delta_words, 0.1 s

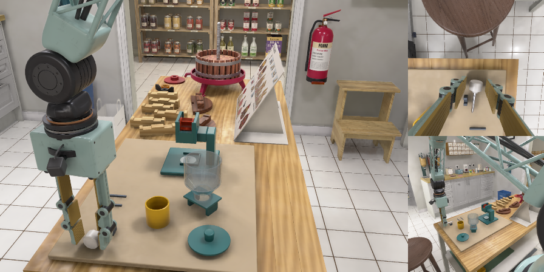R -229 517 585, 0 100 0, -97 0 24, 50. Camera 569, 0 45 89, 100 -1 0

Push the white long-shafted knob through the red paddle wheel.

R down 8 tipaway 0 open 1
